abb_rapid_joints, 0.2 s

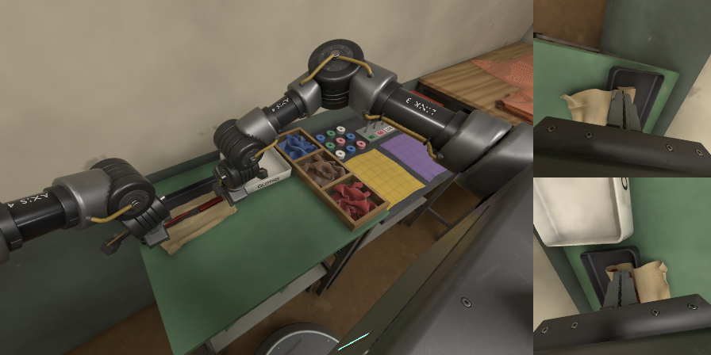R joints 97 -2 -118 90 -63 -21 94, 588 -19 40, 46 -1 -89, -89 3 -46, 2. L joints 96 27 -115 106 -60 -28 74, 589 193 45, 46 0 -89, 89 -4 46, 2. Torso joints 752. Base. Camera 161 175 615, 52 -43 -74, -60 -80 5
T_ROB_R: MoveAbsJ [96.7,-1.5,-117.9,90.3,-63.1,-20.8,93.9], vmax, fine, tool0;
T_ROB_R: g_MoveTo 1.9;
T_ROB_L: MoveAbsJ [95.8,26.6,-115.4,106.2,-60.3,-28.2,74.4], vmax, fine, tool0;
T_ROB_L: g_MoveTo 1.8;
Set_torso [752.3];
Set_base [0.0,0.0,0.0];

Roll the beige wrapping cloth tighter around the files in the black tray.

T_ROB_R: MoveAbsJ [96.6,-1.0,-116.4,86.4,-63.1,-13.0,89.8], vmax, fine, tool0;
T_ROB_R: g_MoveTo 16.9;
T_ROB_L: MoveAbsJ [97.0,25.2,-115.6,101.5,-60.9,-18.7,72.2], vmax, fine, tool0;
T_ROB_L: g_MoveTo 6.8;
Set_torso [753.5];
